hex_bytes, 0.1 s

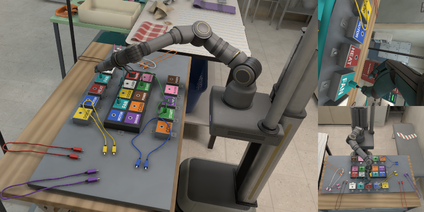R -196 660 1024, -27 67 69, -91 4 -41, 14, tips 13 20 104, 13 58 105, 5 37 62. Base. Camera 780, 6 63 77, 100 -9 0

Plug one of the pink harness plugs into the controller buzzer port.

75E8107A27DE7FF825BE67FF7DA800800827800800800800800800800
